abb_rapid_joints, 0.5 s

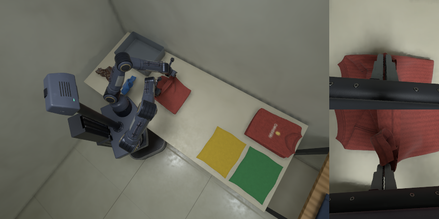R joints -34 52 19 94 -34 57 41, 363 117 174, -1 1 -100, 51 -86 -1, 2. L joints -24 42 -27 95 -33 31 58, 578 233 174, 35 22 -91, 51 -86 -2, 3. Torso joints 549. Base. Camera 363 -446 1341, 1 33 -94, 91 -40 -13
T_ROB_R: MoveAbsJ [-33.5,51.8,19.3,93.8,-33.9,57.0,41.1], vmax, fine, tool0;
T_ROB_R: g_MoveTo 2.2;
T_ROB_L: MoveAbsJ [-23.8,41.9,-27.1,94.6,-32.7,31.0,58.4], vmax, fine, tool0;
T_ROB_L: g_MoveTo 3.4;
Set_torso [549.3];
Set_base [0.0,0.0,0.0];

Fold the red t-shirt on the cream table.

T_ROB_R: MoveAbsJ [-43.3,62.0,15.9,89.1,-36.5,54.7,50.0], vmax, fine, tool0;
T_ROB_R: g_MoveTo 3.1;
T_ROB_L: MoveAbsJ [-15.9,41.2,-29.2,103.9,-34.5,14.3,56.8], vmax, fine, tool0;
T_ROB_L: g_MoveTo 3.7;
Set_base [-0.1,0.1,0.0];
